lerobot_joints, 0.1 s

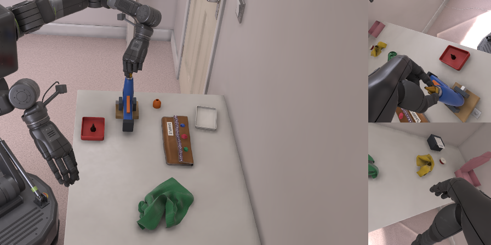R joints 97 28 -71 82 -119 88 -130, 603 -120 301, 0 0 -100, 100 0 0, 96, tips 15 -12 123, 21 106 124, 4 106 125, -13 107 122, -28 104 102. L joints 128 95 -117 101 122 -82 -64, 340 433 193, -1 0 -100, -32 95 0, 5, tips 16 -33 124, 15 -61 125, 7 -45 63, -10 -42 56, -22 -42 51. Torso joints 281. Base. Camera 1340 -702 1316, -40 63 -66, 77 63 13
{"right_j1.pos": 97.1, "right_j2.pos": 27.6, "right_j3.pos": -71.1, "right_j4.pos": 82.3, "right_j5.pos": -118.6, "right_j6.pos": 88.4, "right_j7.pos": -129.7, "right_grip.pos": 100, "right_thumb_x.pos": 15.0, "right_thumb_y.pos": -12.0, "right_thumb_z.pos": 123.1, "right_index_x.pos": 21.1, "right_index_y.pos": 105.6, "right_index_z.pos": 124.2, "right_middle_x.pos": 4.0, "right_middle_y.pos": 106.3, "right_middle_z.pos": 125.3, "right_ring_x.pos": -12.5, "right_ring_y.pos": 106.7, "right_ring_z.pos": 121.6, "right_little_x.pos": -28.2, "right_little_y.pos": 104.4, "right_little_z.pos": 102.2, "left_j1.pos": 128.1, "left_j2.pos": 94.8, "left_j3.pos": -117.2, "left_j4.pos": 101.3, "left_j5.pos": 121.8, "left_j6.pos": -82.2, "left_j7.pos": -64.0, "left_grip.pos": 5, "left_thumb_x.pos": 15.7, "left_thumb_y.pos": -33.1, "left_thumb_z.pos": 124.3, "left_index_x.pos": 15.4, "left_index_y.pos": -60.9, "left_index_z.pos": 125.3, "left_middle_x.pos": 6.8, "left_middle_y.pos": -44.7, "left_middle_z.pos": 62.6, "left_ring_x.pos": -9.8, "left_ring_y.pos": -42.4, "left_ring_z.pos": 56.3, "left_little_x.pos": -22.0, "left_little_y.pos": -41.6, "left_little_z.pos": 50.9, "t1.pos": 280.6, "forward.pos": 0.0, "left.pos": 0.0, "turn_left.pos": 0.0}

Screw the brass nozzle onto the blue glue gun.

{"right_j1.pos": 97.1, "right_j2.pos": 27.6, "right_j3.pos": -71.1, "right_j4.pos": 82.3, "right_j5.pos": -118.6, "right_j6.pos": 88.4, "right_j7.pos": -129.7, "right_grip.pos": 100, "right_thumb_x.pos": 14.9, "right_thumb_y.pos": -12.0, "right_thumb_z.pos": 123.1, "right_index_x.pos": 21.1, "right_index_y.pos": 105.6, "right_index_z.pos": 124.3, "right_middle_x.pos": 3.9, "right_middle_y.pos": 106.3, "right_middle_z.pos": 125.3, "right_ring_x.pos": -12.6, "right_ring_y.pos": 106.7, "right_ring_z.pos": 121.6, "right_little_x.pos": -28.2, "right_little_y.pos": 104.3, "right_little_z.pos": 102.2, "left_j1.pos": 123.5, "left_j2.pos": 84.1, "left_j3.pos": -118.5, "left_j4.pos": 92.0, "left_j5.pos": 130.1, "left_j6.pos": -94.3, "left_j7.pos": -92.3, "left_grip.pos": 0, "left_thumb_x.pos": 16.3, "left_thumb_y.pos": -46.5, "left_thumb_z.pos": 120.3, "left_index_x.pos": 18.2, "left_index_y.pos": -47.4, "left_index_z.pos": 120.6, "left_middle_x.pos": 6.7, "left_middle_y.pos": -44.7, "left_middle_z.pos": 62.5, "left_ring_x.pos": -9.9, "left_ring_y.pos": -42.1, "left_ring_z.pos": 56.2, "left_little_x.pos": -21.5, "left_little_y.pos": -41.2, "left_little_z.pos": 51.2, "t1.pos": 280.6, "forward.pos": 0.0, "left.pos": 0.0, "turn_left.pos": 0.0}
